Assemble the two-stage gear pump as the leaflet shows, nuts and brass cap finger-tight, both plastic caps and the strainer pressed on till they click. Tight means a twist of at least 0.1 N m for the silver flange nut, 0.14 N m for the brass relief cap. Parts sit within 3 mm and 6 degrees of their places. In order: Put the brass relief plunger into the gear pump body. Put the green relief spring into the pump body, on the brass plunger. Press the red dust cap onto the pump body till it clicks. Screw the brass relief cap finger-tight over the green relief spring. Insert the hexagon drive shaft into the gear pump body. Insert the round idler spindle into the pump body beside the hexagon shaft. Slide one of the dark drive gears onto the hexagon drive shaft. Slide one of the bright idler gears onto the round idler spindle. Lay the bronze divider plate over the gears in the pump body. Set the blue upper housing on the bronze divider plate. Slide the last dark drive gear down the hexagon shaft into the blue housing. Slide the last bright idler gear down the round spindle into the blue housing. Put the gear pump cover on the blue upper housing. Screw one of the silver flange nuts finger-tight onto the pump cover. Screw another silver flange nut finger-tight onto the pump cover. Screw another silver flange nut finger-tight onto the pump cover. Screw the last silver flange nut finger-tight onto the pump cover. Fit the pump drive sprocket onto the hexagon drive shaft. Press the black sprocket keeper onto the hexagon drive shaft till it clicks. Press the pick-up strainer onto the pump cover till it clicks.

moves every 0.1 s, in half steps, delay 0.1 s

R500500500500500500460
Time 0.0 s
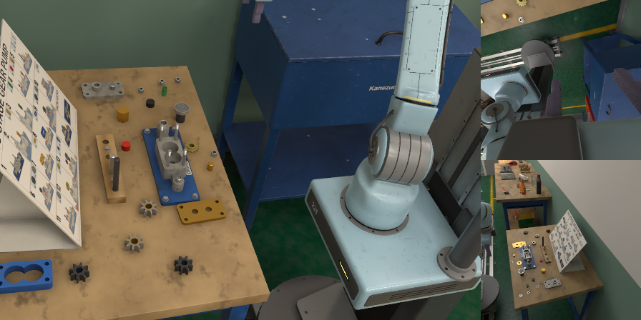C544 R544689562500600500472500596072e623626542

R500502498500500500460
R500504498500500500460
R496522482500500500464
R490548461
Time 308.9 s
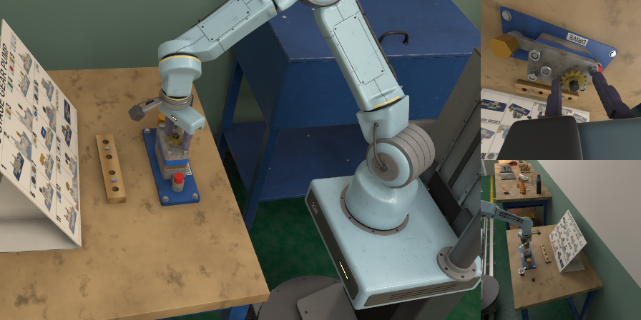C544 R504738509501600500573500432046e569645537

hold
hold
R500484502
R500464504
R498448504
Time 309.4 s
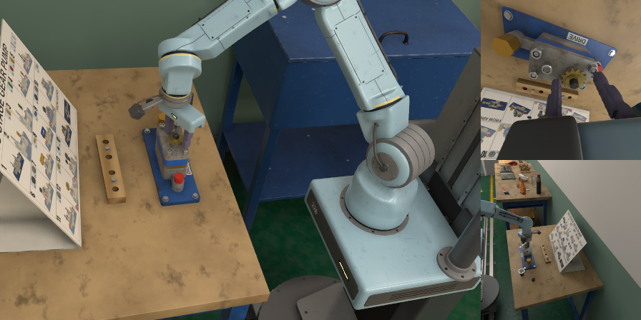C544 R504736510501600500573500432046e569645537

R495446506500496500486
R490462523500486500500
R484486547500472500500
R471502578500456500500
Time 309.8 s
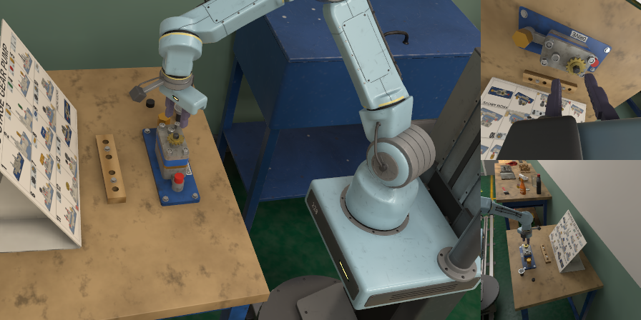C544 R503726513500600500578500437032e573641536

R463508599500442500500
R457528615500434500500
R455552618500430500500
R457576613500434500500e472594564
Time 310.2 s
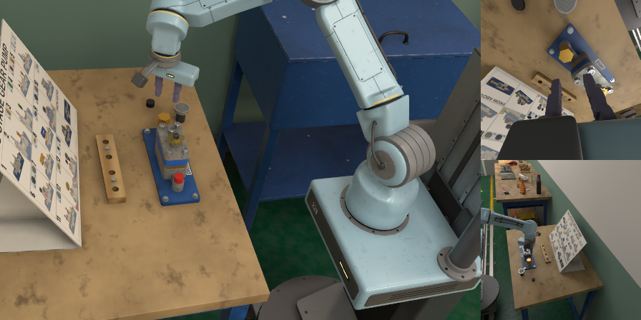C544 R495731535501600500597499476032e571650546

R462588601502440502500
R470592584502452502500
R476584562502462500500
R482568543500472500500
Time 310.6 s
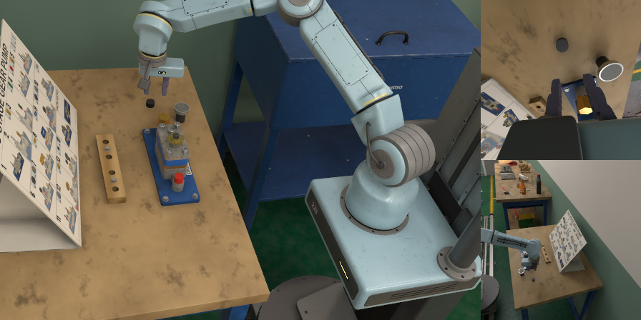C544 R488749555501600500599499517032e566669558

R487546527500482502500
R495524514502490502500
R497510508
R500504502
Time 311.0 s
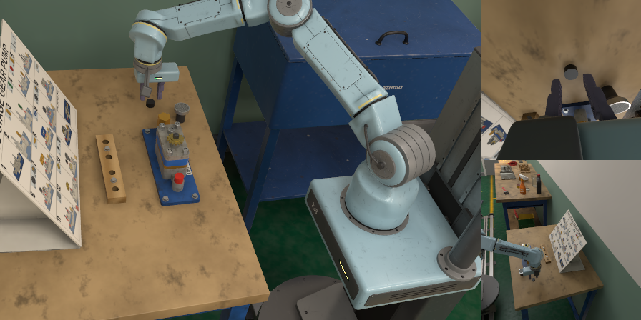C544 R486757561500600500596500529032e563678560

hold
hold
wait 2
R502504500
R504510500
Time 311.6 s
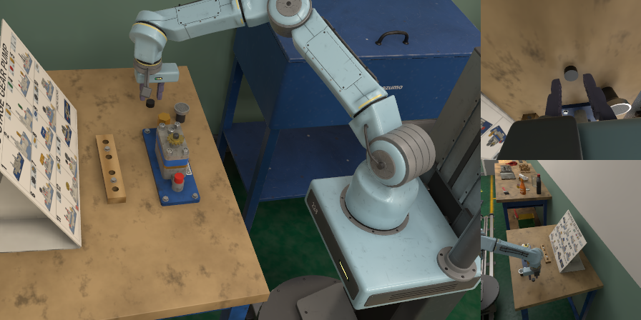C544 R486758561500600500596500529032e563679560

R502516500
R500520500
R502518500
R506512503
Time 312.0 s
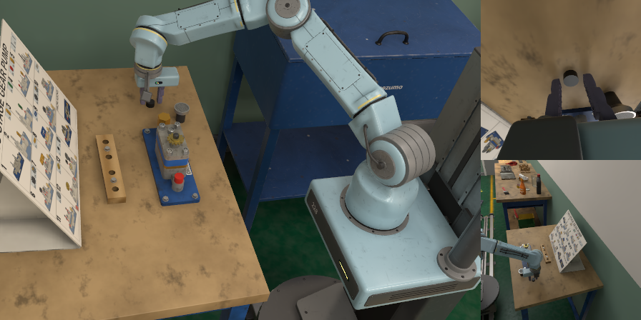C544 R486761561500600500596500529032e562680561

R504506502500502500500
hold
hold
R500500500500500500468
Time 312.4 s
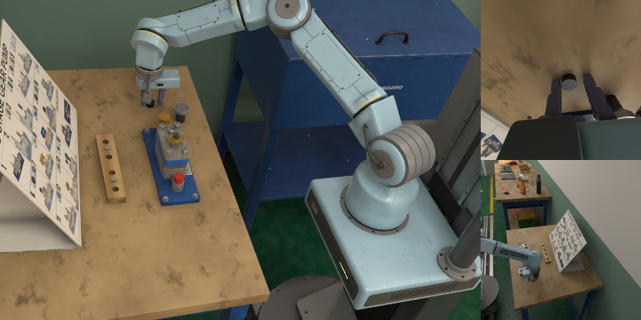C544 R487763561500600500596499528032e563681562

hold
hold
hold
hold
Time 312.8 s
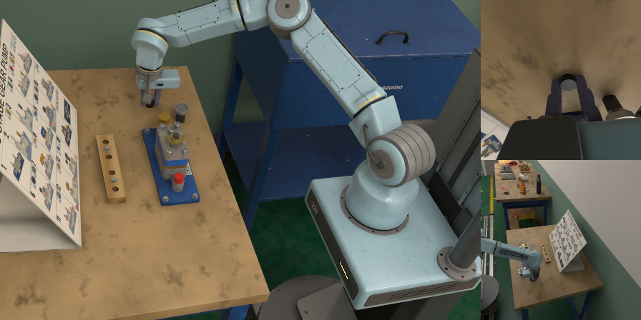C544 R487763561500600500596499528021e563681562

hold
hold
hold
R500482500
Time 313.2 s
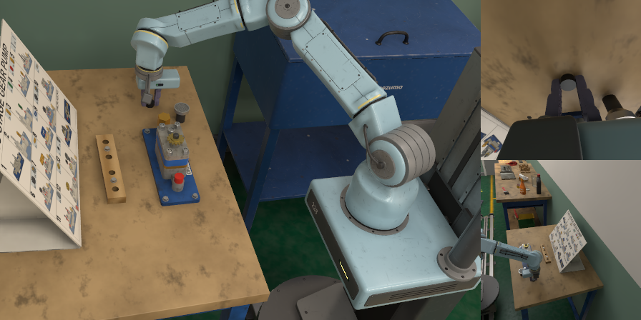C544 R487763561500600500596499528021e563681562

R500460496
R505432484
R511414465
R520400436
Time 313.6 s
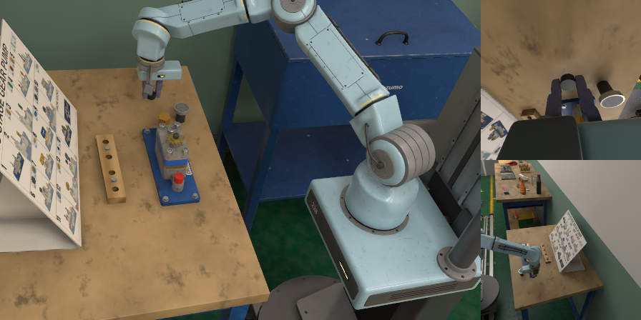C544 R488752559500600500596500528021e564676560

R531402408500498498500
R538418391
R541442381
R542468377
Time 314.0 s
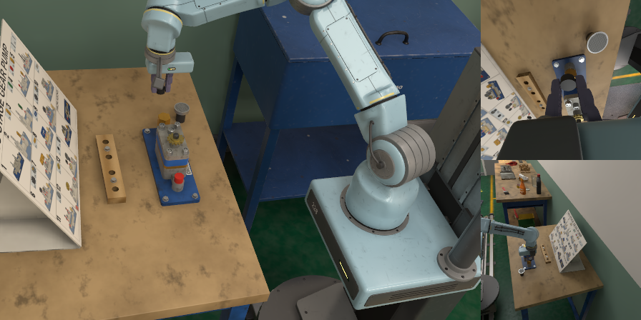C544 R494733539500600501596499529021e570659554

R541488379498498500500
R536500397
R530502414
R522500436
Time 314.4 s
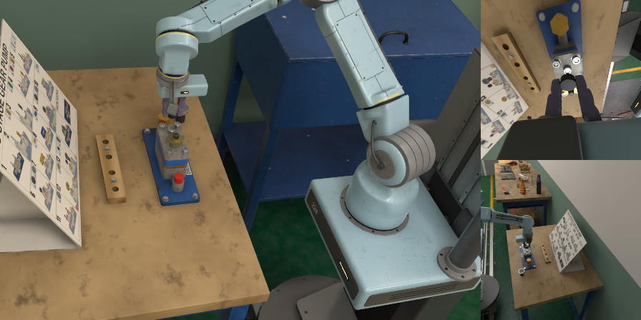C544 R502730515500600500596500529021e572650547

R514500453
R509500473
R503502486
R501504494
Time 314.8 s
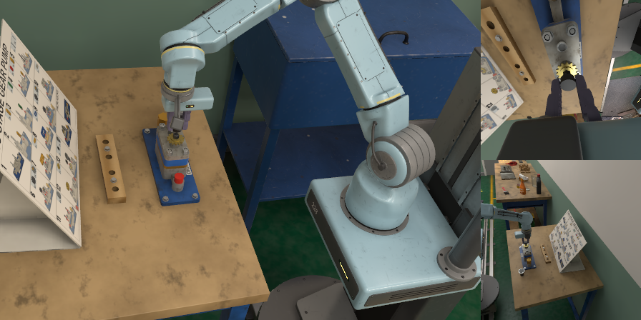C544 R505730506500600500596500529021e571648543

R500508498
hold
hold
R500500500
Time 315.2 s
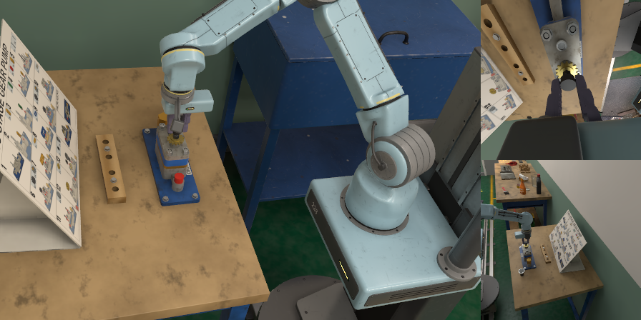C544 R505731505500600500596500529021e570648543

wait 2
R500504500
R500508500
R500514500
R500518500
R500522500
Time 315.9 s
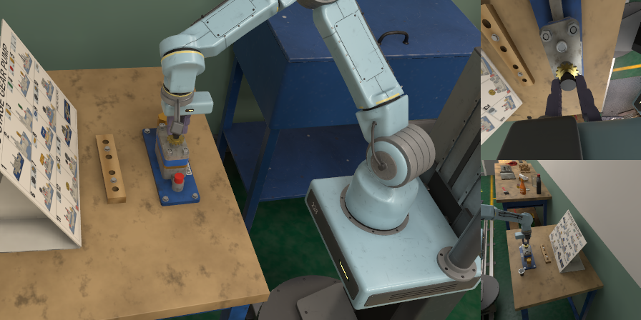C544 R505733506500600500596500529021e570649543

R500524500
R500518500
hold
hold
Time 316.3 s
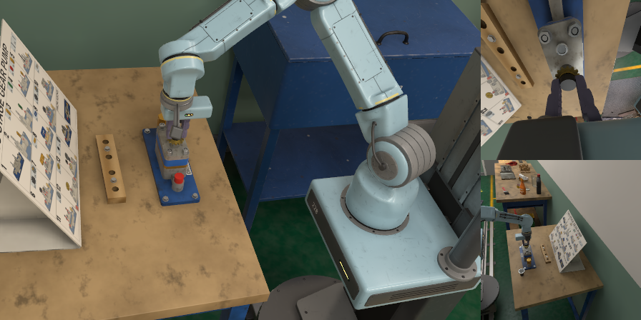C544 R505736505500600500596500529021e568650544

R500506502
R500496502
hold
R502496500
hold
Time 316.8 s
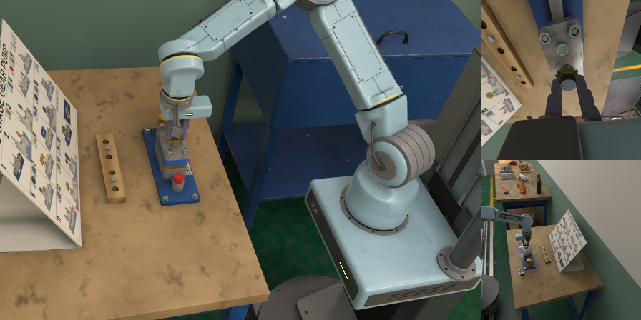C544 R505735505500600500596500529021e569650544

R500496500
R500496500500500500510
R500496500500500500509
hold
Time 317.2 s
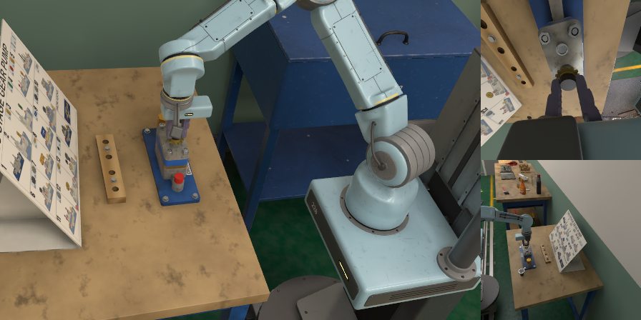C544 R505735505500600500596500529024e569650544

hold
hold
hold
R500486500
R498472504500500500519
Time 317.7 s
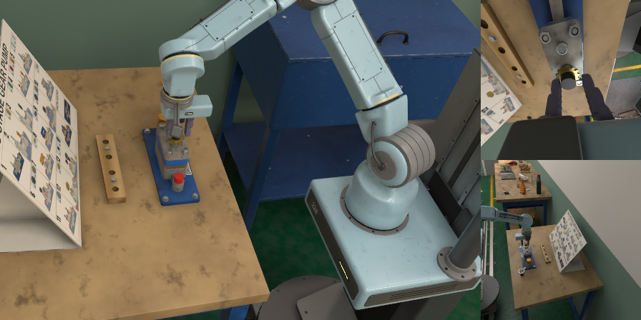C544 R505735505500600500596500529030e569650544

R498476518500496500500
R498488540500490500500
R499496572500484500500
R499500598500478500500
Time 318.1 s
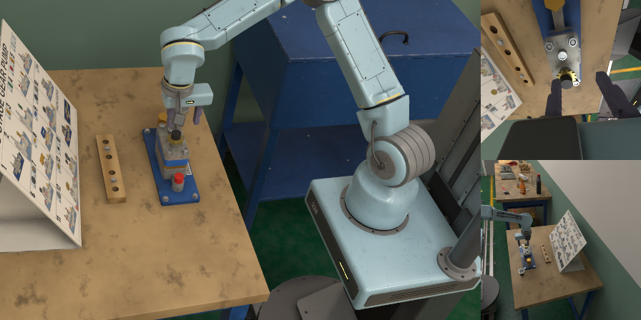C544 R505730512500600500594500534049e572648545

R499502614500474500500
R501508619502472500500
R501528602502476500500
R500550582500482500500
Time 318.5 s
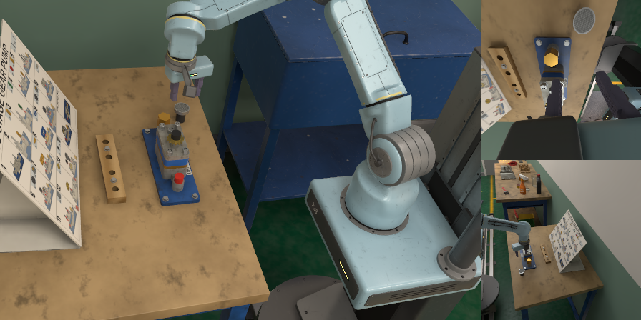C544 R505732536500600500586500552049e578652554

R501568558500488500500
R500574540502492500500
R500560522500494500500
R499540510
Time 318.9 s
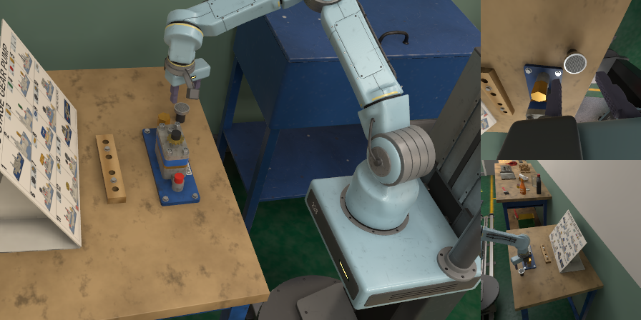C544 R505744547501600500581499559049e578661562

R502520504
R500510500
hold
hold
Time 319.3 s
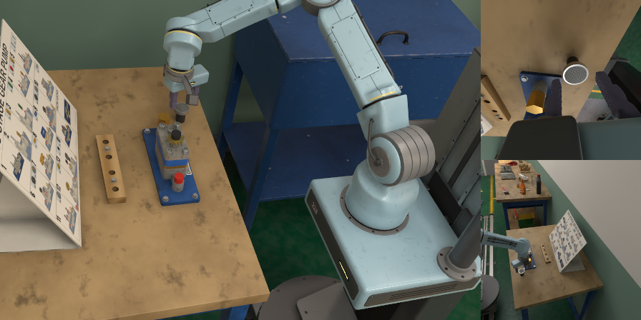C544 R505750548501600500580500560049e577664564

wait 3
R500504500
R500510500
R500520500
R500524500
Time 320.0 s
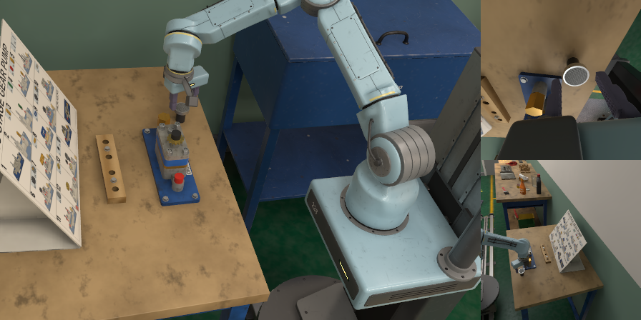C544 R505752548501600500580500560049e577665564

R502520502
R504514502
R504508502
hold
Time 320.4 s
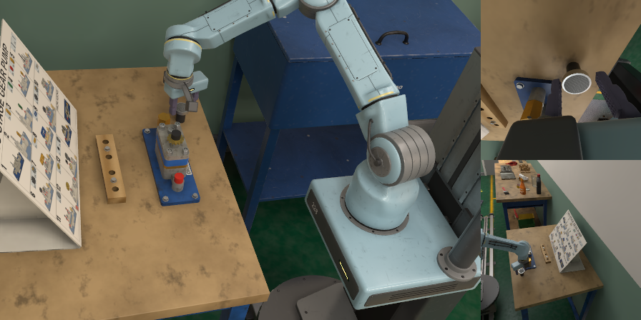C544 R506756548501600500580500560049e576667565

hold
R502500500502500500460
R500500500502500500460
R500498500500500500460
R500500500500500500460
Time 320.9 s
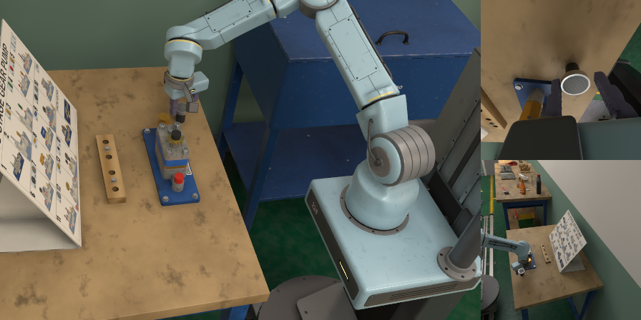C544 R506756549500600501580499560042e576667565

R500500500500500500490
R500500500500500500490
R500500500500500500490
hold
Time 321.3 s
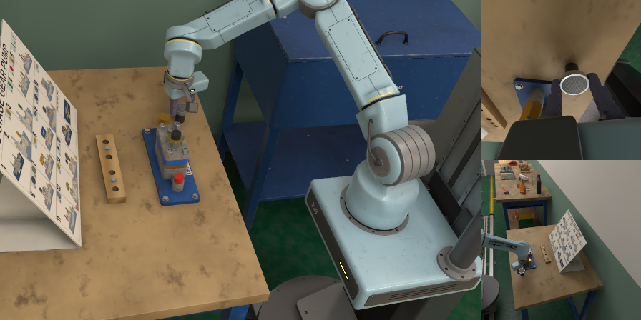C544 R506756549500600500580499560037e576667565

hold
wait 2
R500482500
R498462498
R497432484500504500500
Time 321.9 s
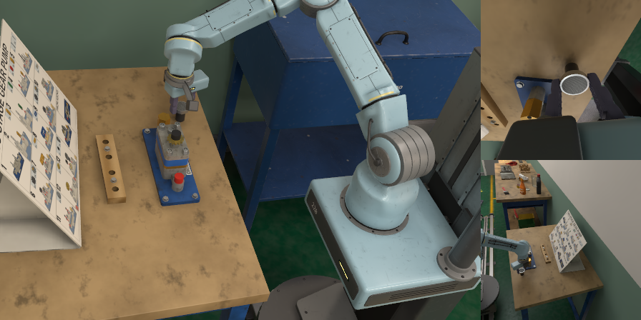C544 R506753549500600501580499560037e577666565

R493412463500510500500
R490402433500520500500
R484406408500526500500
R484428396500528498500
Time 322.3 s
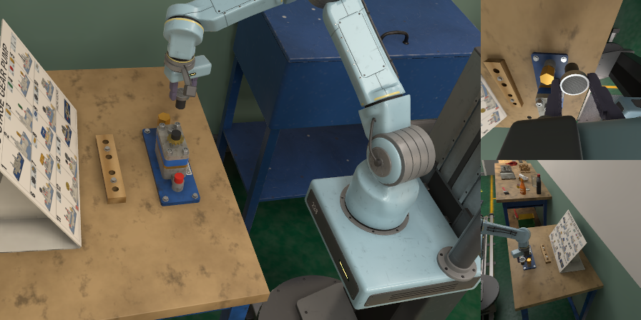C544 R504734538500600501586500550037e578656558

R483454398498528500500
R487478420498524500500
R491494443500518500500
R493500463500510500500
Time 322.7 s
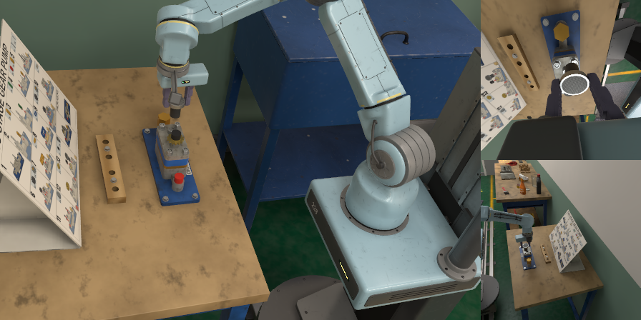C544 R501726519501600500594499533037e574649547

R496502478500506500500
R499514490
R500524496
R500522500
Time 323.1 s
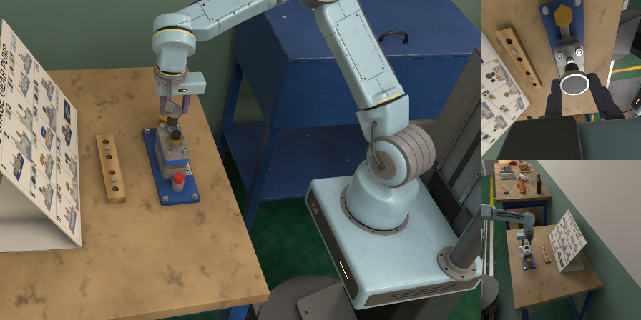C544 R500728514500600500596499529037e571649544

R500512502
R500506500
hold
hold
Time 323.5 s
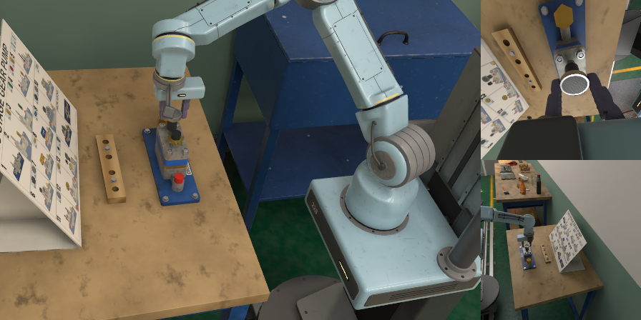C544 R500730514500600500596499529037e570650545

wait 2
R500502500
R502506502500500502500
R502514502
R500518500
R500526500
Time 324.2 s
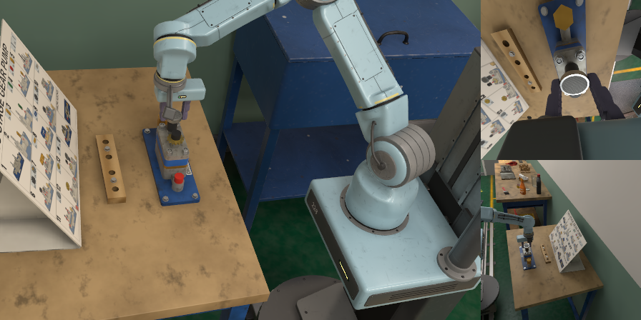C544 R500732515499600500596501529037e570651546

R500528500
R500518500
hold
hold
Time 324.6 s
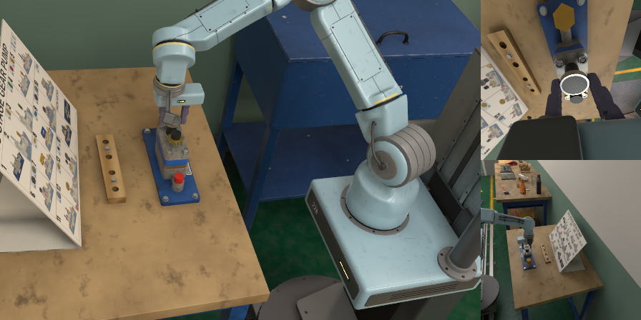C544 R500735515500600501596500529037e569652546

R500506500
R500496500
R500494500
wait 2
R500494500500500500510
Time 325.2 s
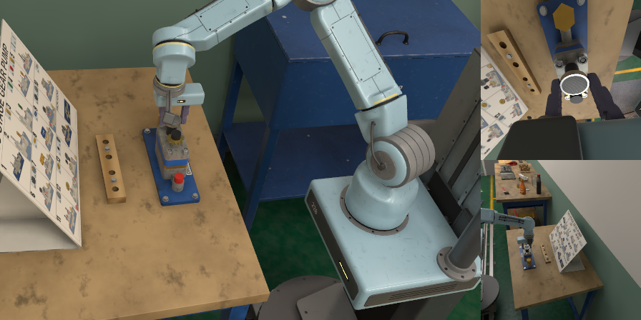C544 R500734515500600500596500529037e569652546

hold
R502496500
hold
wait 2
R500488500
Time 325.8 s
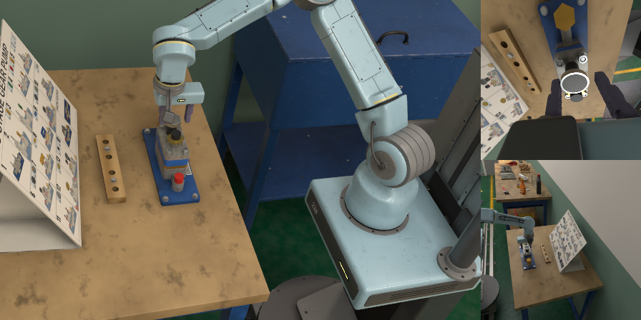C544 R500734514499600500596501529047e569652546

R498470500
R500444500
R500426500
R500420500
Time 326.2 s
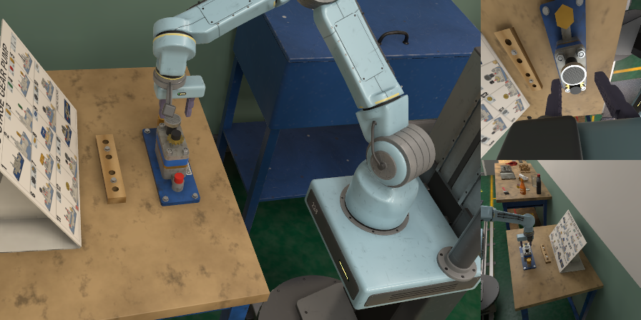C544 R500727514499600500596500529047e571649544

R498422498
R498438500
R500460500
R500482500
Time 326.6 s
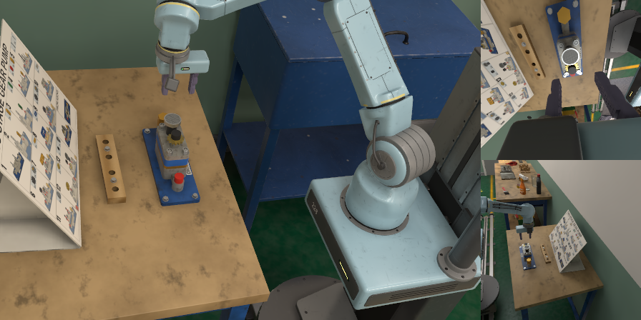C544 R500711514499600500596500529047e575642541

hold
hold
hold
hold
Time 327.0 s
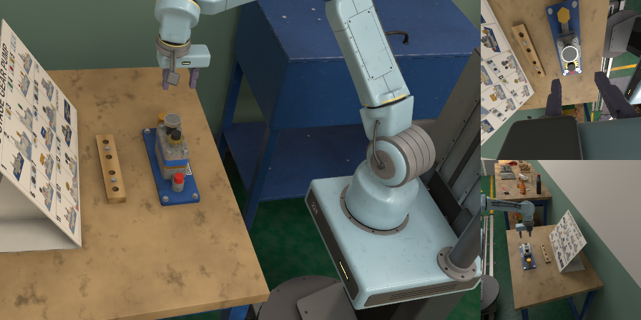C544 R500709514500600500596500529047e576641540

hold
hold
hold
hold
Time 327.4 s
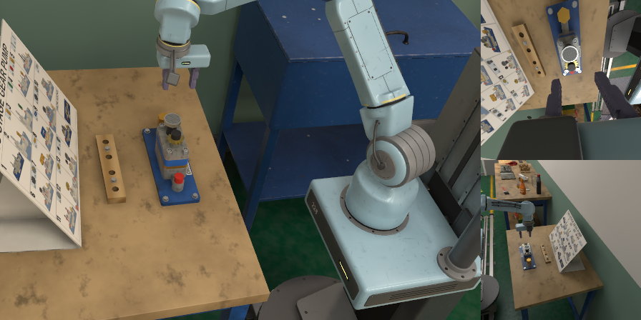C544 R500709514500600500596500529047e576641540

hold
hold
hold
hold
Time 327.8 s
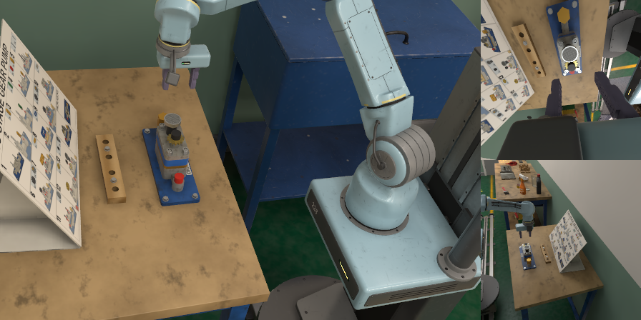C544 R500709514500600500596500529047e576641540

done
